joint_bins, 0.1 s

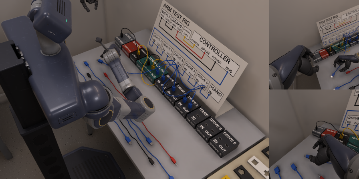R joints -16 51 -67 80 25 -48 82, 372 319 95, -25 65 -72, 92 39 3, 15, tips 15 26 124, 15 68 125, 7 43 74, -10 41 66, -22 39 60. L joints 93 77 -43 91 99 -98 4, 379 443 313, 4 -35 -93, -100 2 -5, 15, tips 15 -26 124, 15 -68 126, 7 -44 74, -10 -40 66, -21 -39 59. Torso joints 537. Base. Camera -115 -774 1117, 35 57 -74, 85 -53 0

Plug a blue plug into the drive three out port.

122 126 126 118 125 133 132 39 128 128 128 128 128 128 128 128 128 128 128 128 128 128 128 128 129 127 128 127 128 130 39 128 128 128 128 128 128 128 128 128 128 128 128 128 128 128 128 128 128 128
